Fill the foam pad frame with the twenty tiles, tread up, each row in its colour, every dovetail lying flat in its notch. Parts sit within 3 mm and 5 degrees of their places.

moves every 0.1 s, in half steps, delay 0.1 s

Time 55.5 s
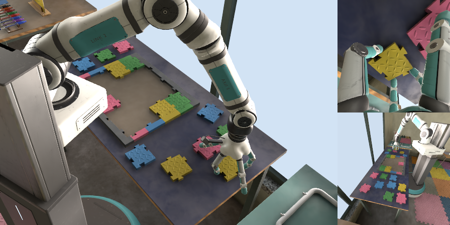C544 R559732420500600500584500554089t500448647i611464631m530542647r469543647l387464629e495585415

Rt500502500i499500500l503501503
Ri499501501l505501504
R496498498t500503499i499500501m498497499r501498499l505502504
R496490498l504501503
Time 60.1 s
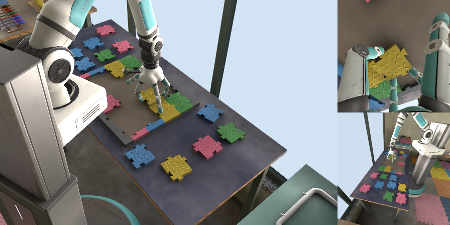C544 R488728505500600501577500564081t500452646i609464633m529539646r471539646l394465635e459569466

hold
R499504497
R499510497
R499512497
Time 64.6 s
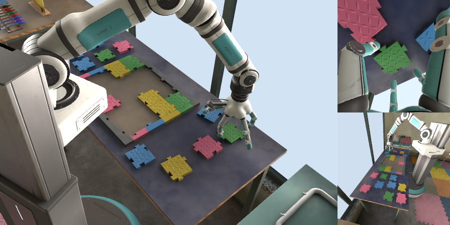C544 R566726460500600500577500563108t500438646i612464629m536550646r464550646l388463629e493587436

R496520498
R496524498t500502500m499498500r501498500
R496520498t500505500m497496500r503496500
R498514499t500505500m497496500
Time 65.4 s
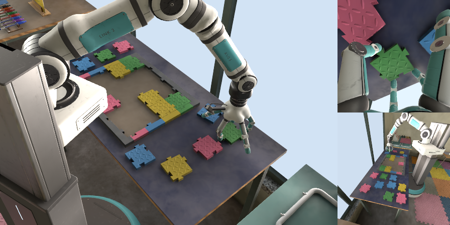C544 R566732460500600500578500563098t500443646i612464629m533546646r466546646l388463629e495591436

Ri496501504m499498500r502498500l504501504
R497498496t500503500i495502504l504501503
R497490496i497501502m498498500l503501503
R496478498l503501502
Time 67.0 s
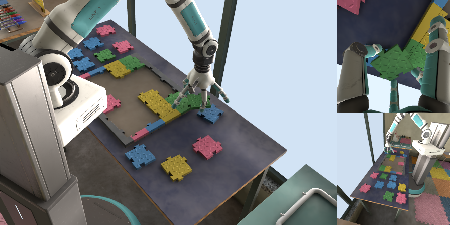C544 R534719492500600500474500597094t500445647i606465635m532545647r467545647l394465635e477573451

R415498579500416500500
R415500579501414503500l499500499
R415500579501414503500m498498500l498499498
R415498579502416501500
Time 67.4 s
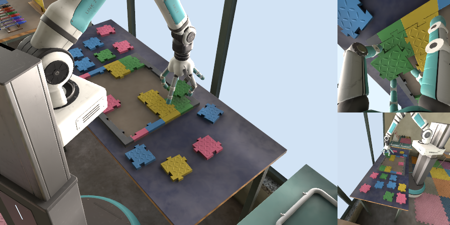C544 R516719510500600500421500562093t500446647i606465635m532545647r467544647l394465635e468571460

R415498579502416501500
R415500579502414501500
R417506580500414500500
R418512578500416500500m499497500r502498500
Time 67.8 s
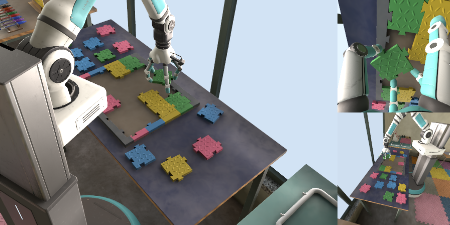C544 R498719528500600500400500502093t500446647i606465635m531544647r468544647l395465636e458571469

R420516575502420501500
R427518567502428501500
R445518550502444501500
R464516533502462501500
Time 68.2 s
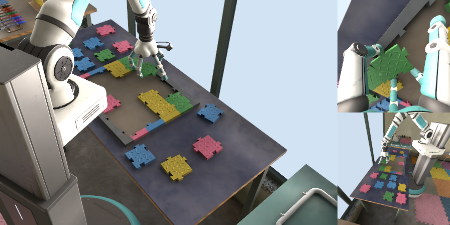C544 R481722544500600499415500447092t500446647i606465635m532544647r468543647l395465636e450576478

R482514515502480501500
R493510505r500499500
R499508497i501500499l496499497
R502506496m500499500
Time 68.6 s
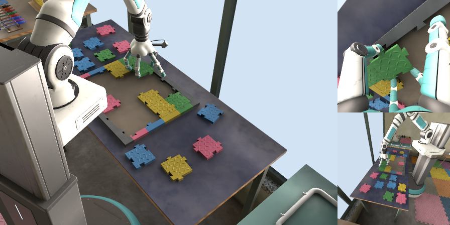C544 R477725547500600500423500436091t500446647i606465635m531543647r468543647l394465636e448579482

R502504496i502500498
Rt500501500l498500498
R499500497i502499498r499500500l498500498
Rl499500499
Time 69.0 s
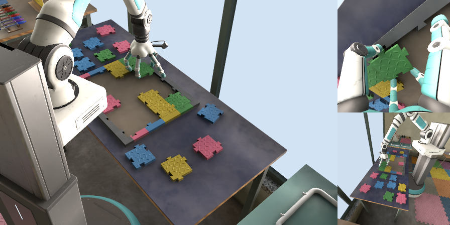C544 R478726547500600500422500437091t500446647i607465634m532543647r468543647l391465633e448579482

Ri502499499
Rt500502500r501500500l501500501
Rt500503500i499500501m499498500r502499500
Ri499500500l502501502
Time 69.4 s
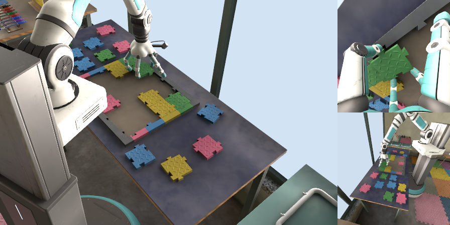C544 R478726547500600500422500437092t500446647i610464632m532543647r468543647l390464632e448579482

R502500496500498500500t500502500r501499500
R503500495i500501500r500499500l501500500
R507500492501498498500m499499500l500500499
R507502492t500501500
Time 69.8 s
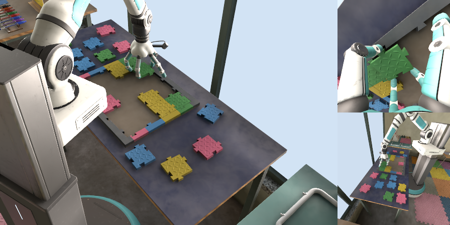C544 R478726547500600500423500436091t500447647i609465633m532543647r469543647l393465634e448580482

Ri501500500l498499499
R500506496500498500500i501499499l498499499
R499506497
R499504497l499500499
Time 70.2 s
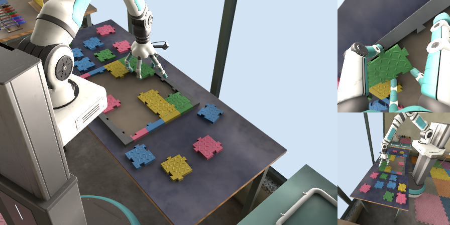C544 R479727546500600500424500435091t500446647i609465632m531544647r469543647l390464631e449580482

R499502497i501500499
hold
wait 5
R502500496
R503500495
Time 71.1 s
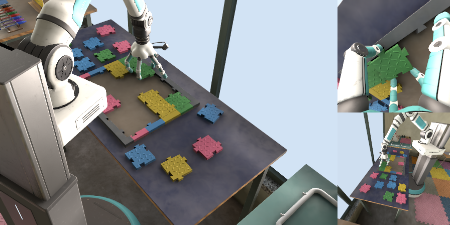C544 R479727546501600500424501435091t500446647i610465631m531544647r468543647l391465633e449580483

hold
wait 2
Rt500501500r500500499l498499499
Rt500501500m500501500r500500501l499500500
Rt500499500r500501500
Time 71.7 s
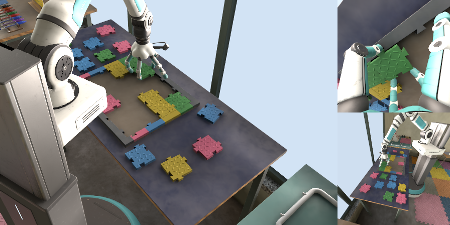C544 R479727546501600500424501435091t500446647i610465631m531543647r468543647l391465633e449580483

Rm501501500r499501500
Rt500498500m501501500l501500501
Rt500498500m502502500r499501500
R499492497t500495500m503504500r497504500
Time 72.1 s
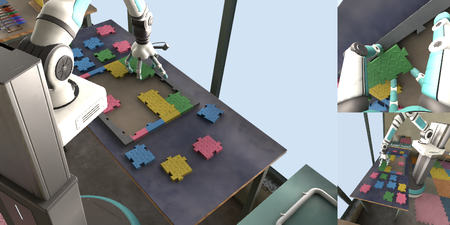C544 R479727546501600500424500435093t500445647i610465631m532544647r468544647l391465633e449580483

R501484498t500499500i501500499m501501500r499501500l498499499
R504476493502504501500m501500500r499501500l498499498
R512470486500508500500t500501500i502499498l497499497
R533470468500518500500l497499497
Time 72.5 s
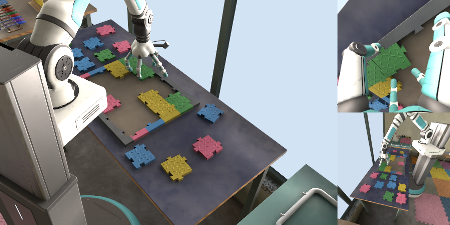C544 R479725546500600500423501436099t500443647i611465631m534547647r466546647l391464633e449578481

R558474449500532500500l497499497
R583486427500546500500l496499496
R599494415500556500500
R606498408500560500500i501500499
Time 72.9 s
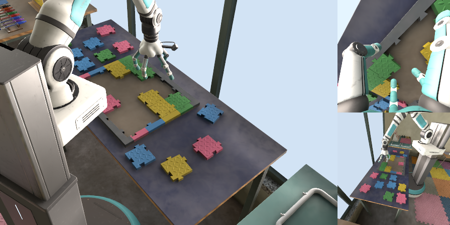C544 R491719536501600500411501455099t500443647i612464630m534546647r466546647l391464632e454573474

R608498404500560500500
R606500403500560500500
R608502404500560500500
R608506404500562500500
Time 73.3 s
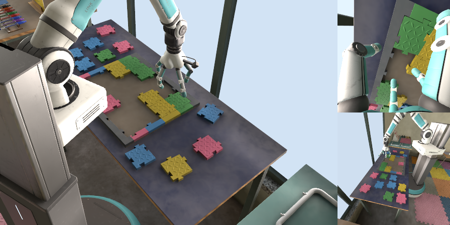C544 R513719516500600500400500498099t500443647i613464629m534546647r466546647l390464632e465572464

R607512406500560500500
R602514410500556500500
R591518418498552499500
R570518436498540499500
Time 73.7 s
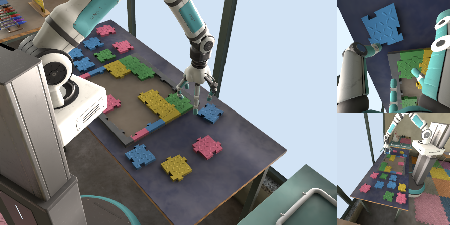C544 R536721497500600501409499542099t500443647i613464629m534546647r466546647l390464632e478577454

R546516457500528500500
R524512477500514500500
R508508490499506497500
R499506497
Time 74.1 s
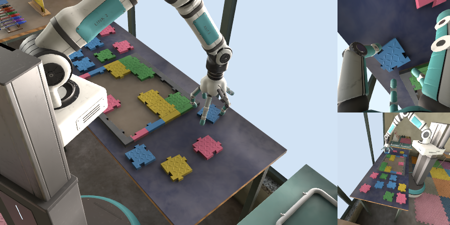C544 R548724486499600500421499561099t500443647i613464629m534546647r466546647l390464632e485582449

R496506498
hold
hold
hold
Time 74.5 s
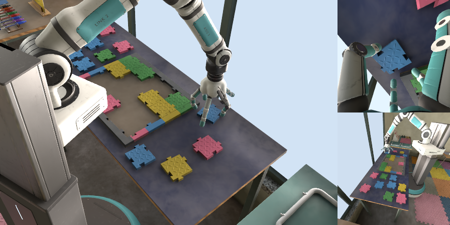C544 R548726486500600500422501562099t500443647i613464629m534546647r466546647l390464632e485582450

hold
hold
R496500498
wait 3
R499506497
R500514496
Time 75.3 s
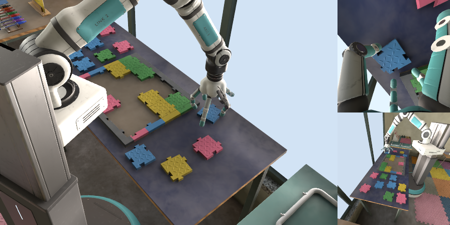C544 R548726486501600500422501562099t500443647i613464629m534546647r466546647l390464632e485582450

R500522496
R499524497t500502500m499499500r501499500l497499497
R499520497t500505500m497496500r503496500
R499512497
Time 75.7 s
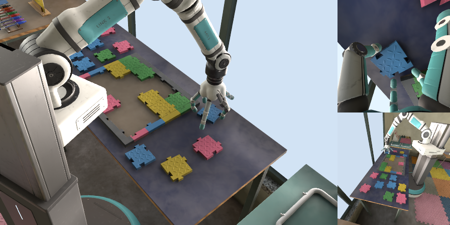C544 R548730486500600500422501562097t500444647i613464629m534546647r466546647l390464632e486585451

R497506496t500505500m497496500r503496500
Rt500505500m497496500r503496500
Rt500503499i499500501m498498499r502498499
Ri498500502l499500499
hold
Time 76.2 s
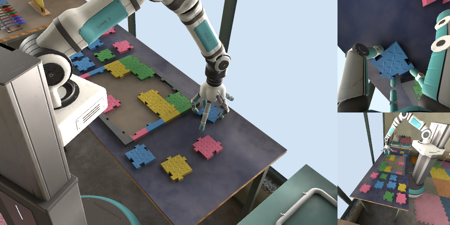C544 R548731486501600500422501562087t500449647i612464629m530542647r470542647l390464632e487586451

Rt500503500i497501503m499498500r501498500l501500500
R498490499i496502504
R496478498i495502504
R494464499
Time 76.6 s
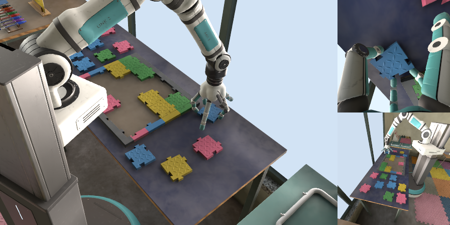C544 R548730486501600500422501562086t500450647i609465633m530541647r470542646l395466636e487585451

R488456500
R469456510
R445462522502502501500
R416478536502504501500
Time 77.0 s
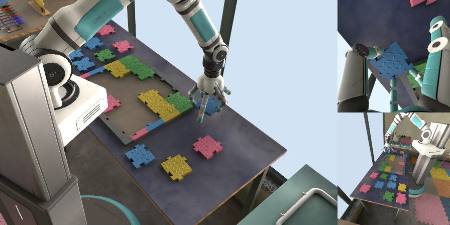C544 R544721488501600500422501562085t500450647i606466635m530541647r470541646l395466636e482579450

R394492547499506502500
R382498552499506502500
R380498552502506501500
R379498550502506501500
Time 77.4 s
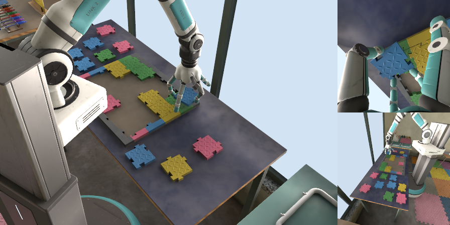C544 R521719499500600500425501566085t500450647i606466635m530541647r470541646l395466636e472571455

R379500550500506500500t500503499m499498500r501497500
R381500551500506500500
R380500552501508503500
R380498552501508503500
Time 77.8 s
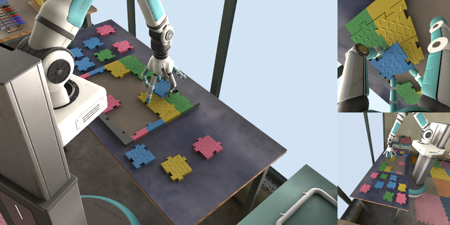C544 R495719510501600499428501569084t500451646i606466635m530540647r470540647l395466636e459566462

R381500551502506501500
R381500551502506501500
R381502551502506501500
R380506552502506501500
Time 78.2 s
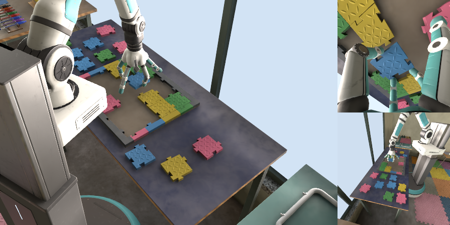C544 R469719522501600500431501573083t500451646i606466635m530540647r470540647l395466636e445564469

R381512551501506503500
R386516549499506502500m498499500r502499500
R398518544500506500500
R421520532502506501500
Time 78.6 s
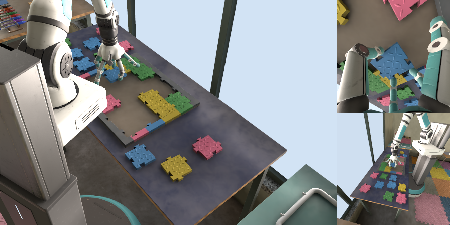C544 R444721533501600499435501576083t500451646i606466635m529540647r470540647l395466636e432567476

R447518521
R474514511
R489508503
R498508499t500502500m500498499r501497499
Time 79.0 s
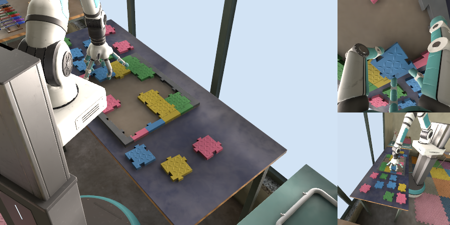C544 R434725538500600500436500577082t500452646i606466635m528540647r471541647l395466636e425570481

R499508497
hold
R499502497
hold
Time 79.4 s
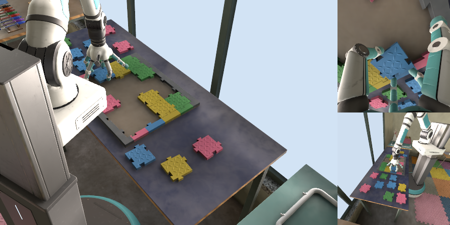C544 R434726538500600500436500577081t500451646i606466635m529539646r471540646l395466636e425571482

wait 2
R499502497501504498500
R499502497500506496500
R499504497500504496500
R499506497
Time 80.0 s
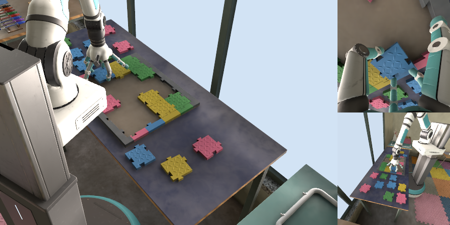C544 R434726538502600500438501579081t500452646i606466635m529539646r471539646l395466636e425571482

R499506497501500498500
hold
hold
hold
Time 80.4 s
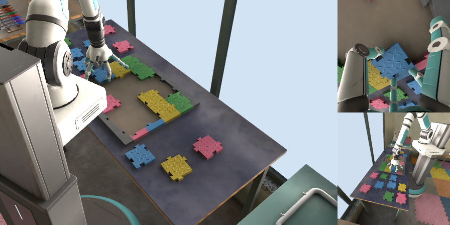C544 R434727538502600501438501579081t500452646i606466635m529539646r471539646l396466636e425572483

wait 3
Rt500501500m500500501r500499500l498499498
Rt500499500m500500501r500500501l499500500
Rm500501500r500501500
Rt500499500m501501500r499501500
Rt500499500l499500500
Rt500498500m502502500r499501500
R499494497t500494500m504505500r497504500
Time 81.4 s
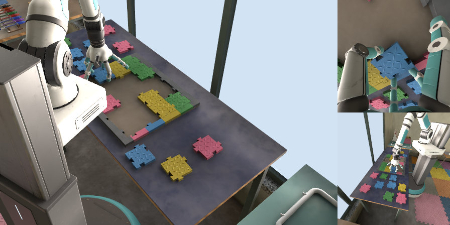C544 R434727538502600501438501579083t500450647i606466635m529539646r471541646l395466636e425572483

R499486497t500498500i502499498m502503500r499501500l498499498
R496476498500496500500t500497500i503499497m503504500r497503500l496498496
R493470501500490500500t500497500i505498496m502503500r497503500l495498496
R483470511501474498500m502503500l493498494
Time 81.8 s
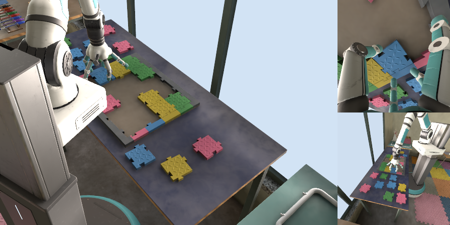C544 R434724538502600501437501578090t500446647i607465634m532543646r469543646l396466637e424570481

R472476521499456497500r499502500l493498494
R460486531498438499500i502499498l494498495
R452494537497424501500
R447498542498418499500
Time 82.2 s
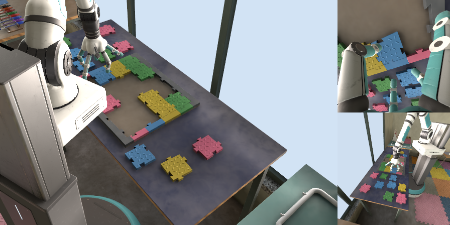C544 R428719543502600501417501555097t500443647i611464630m533545646r467545646l390464632e421569479

R446500544500416500500
R446506541499416502500l499500499
R448510540499416502500
R449514538499420502500
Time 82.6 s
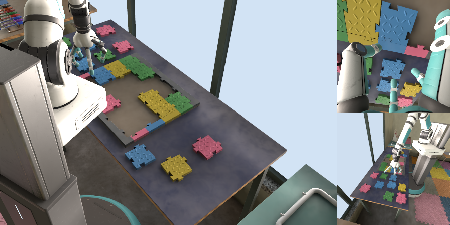C544 R417720553501600501400501496097t500443647i612463629m533545646r467546646l388463630e415573483

R453516536500426500500
R465516526500444500500
R475516516500462500500
R487512507500480500500
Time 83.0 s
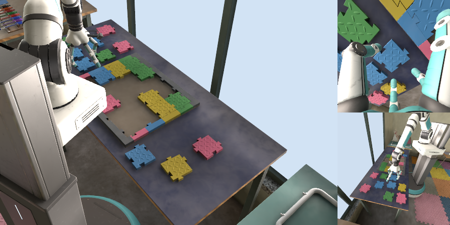C544 R407723561501600500416500446097t500443647i612463629m533546646r467546646l387463629e411579488

R495508502502492501500
R499506497
R500506496500500500500
R499504497
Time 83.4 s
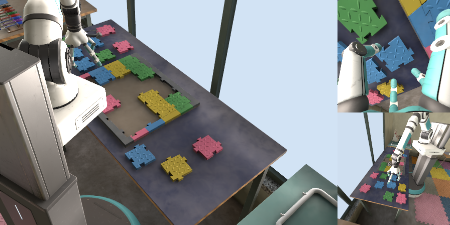C544 R406725562500600500422500438097t500443647i612463629m533545646r467546646l387463629e410581490

hold
hold
hold
R499490497
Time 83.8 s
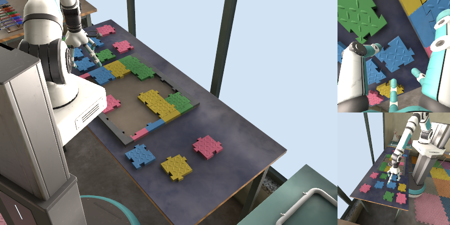C544 R406726562500600500422500438097t500443647i612463629m533546646r467546646l387463629e410582490

R500480496
R502470492
R508466482499502502500
R519468460497508505500
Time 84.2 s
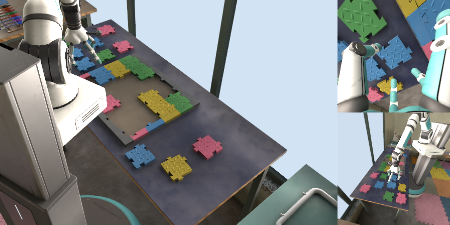C544 R406721562500600500422500438097t500443647i612463629m533546646r467546646l387463629e410579488

R531476435495514509500
R544492412494518511500
R552508398491520511500
R547516407491518511500
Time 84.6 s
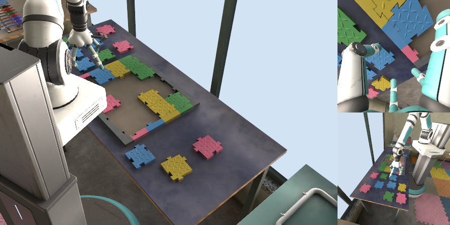C544 R414717547493600497416492447097t500443647i612463629m533546646r467546646l387463629e415571482

R535518428492516510500
R521516457
R509512480497504501500
R500512491
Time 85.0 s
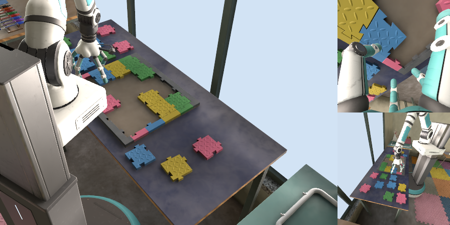C544 R420721534487599494412485455097t500443647i612463629m533546646r467546646l387463629e422568479

R498514495500500500500
R499512497
R498508499
R500506500
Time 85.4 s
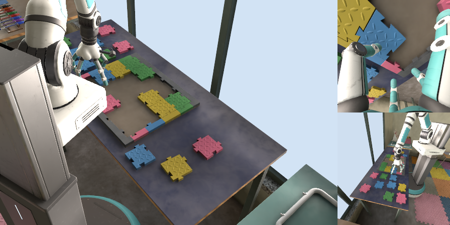C544 R421723534487599493412485456097t500443647i612463629m533546646r467546646l387463629e422570480

R503504499
R500502500
hold
R494500499
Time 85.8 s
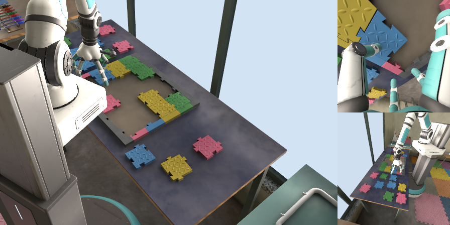C544 R421724534487599493412485456097t500443647i612463629m533546646r467546646l387463629e422570481

R493500496
R494502494
R497502494
R498502492
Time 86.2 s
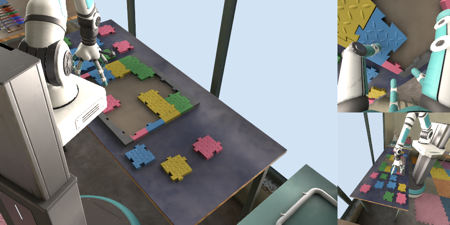C544 R420724534487599493412485456097t500443647i612463629m533546646r467546646l387463629e422570481

R499500493
R501500494
R503500495
R503502495
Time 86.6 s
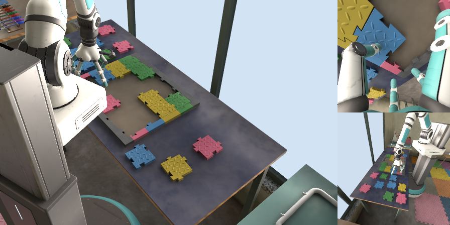C544 R420724533487599493412485456097t500443647i612463629m533546646r467546646l387463629e422570481

R502502496
R503502499
R501500503
R499500502
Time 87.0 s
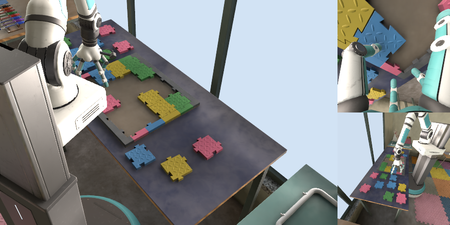C544 R421725533487599493412485456097t500443647i612463629m533546646r467546646l387463629e423570481

R497500501
R497502501
R496502500
R495504497
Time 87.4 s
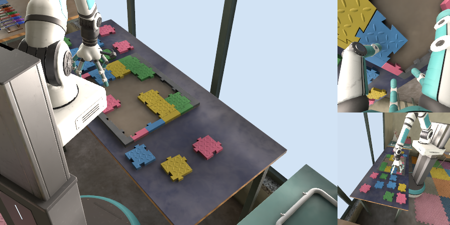C544 R421725534487599493412485456097t500443647i612463629m533546646r467546646l387463629e423571482

R497506494
R499502493
R498492495
R497482496
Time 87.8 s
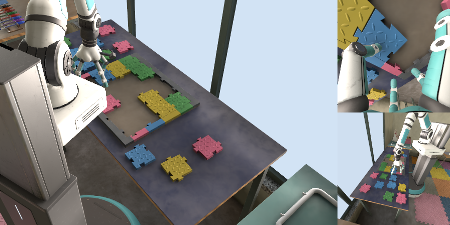C544 R421725534487599493412485456097t500443647i612463629m533546646r467546646l387463629e422571482

R497474496
R499474497
R498478499
hold
